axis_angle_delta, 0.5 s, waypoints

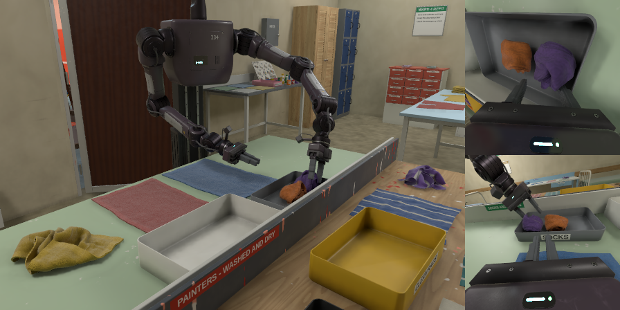R 462 46 101, 83 50 -24, 50 -86 -6, 12. L 635 198 63, 29 -38 -88, -33 82 -47, 64. Base. Camera 1564 -671 562, -83 46 -31, 49 87 0

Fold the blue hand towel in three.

right position: 0.0 0.0 0.0
left position: -1.9 2.0 5.2; rotation: -0.61 -0.16 -0.78 0.1
base: 0.0 0.0 0.0
